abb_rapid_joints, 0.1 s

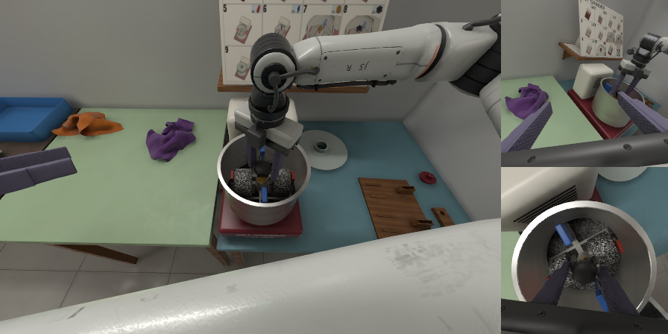R joints 96 31 -95 112 -85 87 128, 393 -95 211, -1 -1 -100, -75 -67 1, 58. L joints -19 49 43 125 -66 73 -16, 388 276 345, 51 -79 -34, -66 -62 42, 128. Torso joints 376. Base. Camera 141 -13 594, 56 -11 -82, -19 -98 0
T_ROB_R: MoveAbsJ [96.3,31.2,-95.2,111.7,-85.5,86.8,128.3], vmax, fine, tool0;
T_ROB_R: g_MoveTo 58.4;
T_ROB_L: MoveAbsJ [-18.6,49.1,42.6,125.3,-65.6,73.2,-15.9], vmax, fine, tool0;
T_ROB_L: g_MoveTo 128.0;
Set_torso [375.6];
Set_base [0.0,0.0,0.0];

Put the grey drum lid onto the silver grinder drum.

T_ROB_R: MoveAbsJ [97.3,31.2,-94.3,111.6,-84.1,87.8,128.3], vmax, fine, tool0;
Set_base [0.0,-0.1,0.0];
